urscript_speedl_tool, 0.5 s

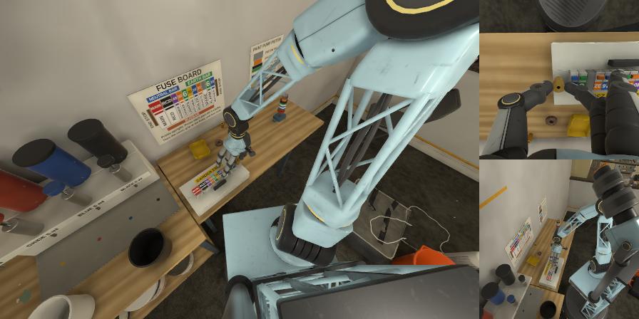R -10 654 436, -2 100 -1, -80 -2 -60, 20, tips 0 -23 175, 30 102 174, 0 20 178, -30 94 176. Camera 757, 0 83 55, 100 0 0

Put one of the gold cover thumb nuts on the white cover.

speedl(in_tool([-0.002, -0.001, -0.001, 0.04, -0.01, 1.63]), a=5)
rq_move(247)
set_thumb([0.000, 0.000, 0.000])
set_index([0.000, 0.000, 0.000])
set_middle([0.000, 0.000, 0.000])
set_ring([0.000, 0.000, 0.000])
